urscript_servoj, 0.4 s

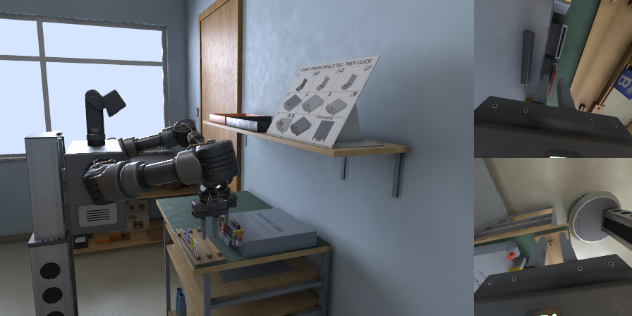R joints 110 43 -98 136 -83 14 92, 398 -262 914, 0 0 -100, -100 -2 0, 27. L joints 108 -8 -118 80 -62 23 -91, 528 -27 854, 0 0 -100, -100 0 0, 18. Torso joints 635. Base. Camera 70 -1346 1381, 36 92 -17, 93 -37 1
servoj([1.9148, 0.7468, -1.7179, 2.3680, -1.4506, 0.2360, 1.6008]) # right
rq_move(193) # right
servoj([1.8886, -0.1449, -2.0643, 1.4023, -1.0836, 0.3993, -1.5795]) # left
rq_move(213) # left
set_torso([0.635])
set_base([0.000, 0.000, 0.0000])

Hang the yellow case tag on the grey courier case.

servoj([1.9141, 0.7437, -1.7172, 2.3697, -1.4495, 0.2356, 1.6059]) # right
rq_move(210) # right
servoj([1.8937, -0.1444, -2.0618, 1.4025, -1.0862, 0.4038, -1.5799]) # left
set_base([0.000, 0.000, -0.0001])
